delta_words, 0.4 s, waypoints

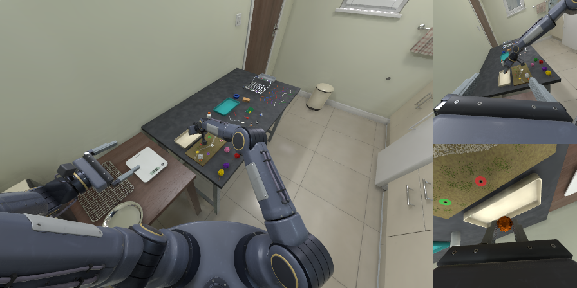R -152 669 655, -47 74 48, -84 -21 -50, 33. L -325 423 294, 52 24 82, 70 43 -57, 110. Camera 741, 0 77 64, 100 0 0

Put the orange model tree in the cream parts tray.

R left 15 down 20 away 7 tipaway 10 ccw 13 tipright 8 close 8 L right 0 tipaway 0
